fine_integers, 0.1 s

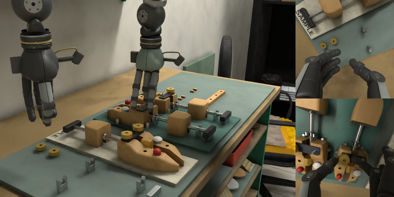R 540 14 990, 0 0 -100, -30 95 0, 29, tips 0 -25 145, 23 87 140, 0 22 147, -23 88 140. L 597 351 1038, 0 0 -100, -88 47 0, 20, tips 0 19 145, 23 -18 147, 0 -18 147, -23 -18 147. Base. Camera 52 790 1320, 51 -79 -34, -84 -54 1
53960,1358,99042,-4796,31044,17,2943,0,-2488,14511,2303,8704,14016,0,2225,14689,-2303,8765,13974,59654,35096,103846,16189,-26891,-17,1952,0,1947,14475,2303,-1806,14680,0,-1775,14656,-2303,-1781,14684,0,0,0

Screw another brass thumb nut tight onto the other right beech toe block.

53972,1367,99046,-11845,29107,12,2982,0,-2520,14503,2303,10074,13057,0,2267,14685,-2303,9902,13180,59641,35105,103841,16194,-26896,-29,1943,0,1917,14513,2303,-1817,14675,0,-1731,14693,-2303,-1790,14679,0,3,2
